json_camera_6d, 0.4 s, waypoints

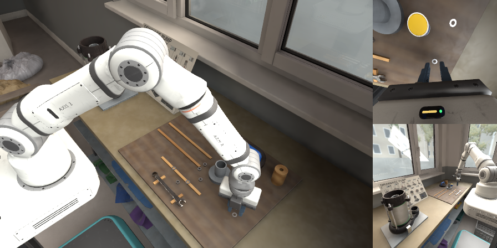R 155 268 829, 2 73 68, 90 29 -33, 24. Base. Camera 809, -1 -73 -68
{"arm": {"position": [0.155, 0.268, 0.829], "rotation": [0.436, -0.620, 0.652, 0.900, 0.287, -0.329], "gripper": 0.024}, "base": [0.000, 0.000, 0.000]}

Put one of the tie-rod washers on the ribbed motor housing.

{"arm": {"position": [0.156, 0.286, 0.848], "rotation": [0.436, -0.620, 0.652, 0.900, 0.288, -0.329], "gripper": 0.024}, "base": [0.000, 0.000, 0.000]}
